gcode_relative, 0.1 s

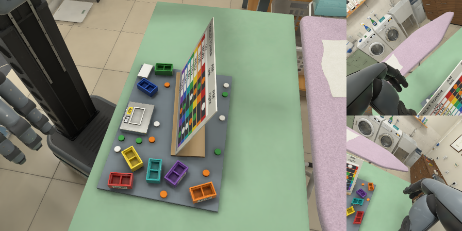R 506 -353 388, 0 0 -100, 100 0 0, 96, tips 17 -13 122, 29 106 123, 6 107 125, -18 107 121. L 604 117 352, -15 -4 -99, -96 -25 16, 49, tips 17 -13 124, 26 -78 125, 6 -78 125, -13 -40 67. Base. Camera 800 -404 674, -30 46 -83, 86 52 -2

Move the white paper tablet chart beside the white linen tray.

T2 G91 G1 X5.5 Y-14.9 Z-15.2 A-0.2 B0.5 C2.7 S33.6
T2 M100 (thumb) 0.0 -2.9 0.0
